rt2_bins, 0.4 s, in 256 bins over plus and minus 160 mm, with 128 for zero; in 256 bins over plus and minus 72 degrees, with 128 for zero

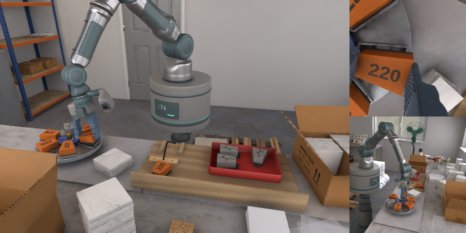R 575 -77 876, -6 19 -98, -30 93 19, 66. Base. Camera 1157 610 1353, -79 -44 -42, -49 87 -1

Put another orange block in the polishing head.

0 129 127 126 127 128 128 97 128 128 128
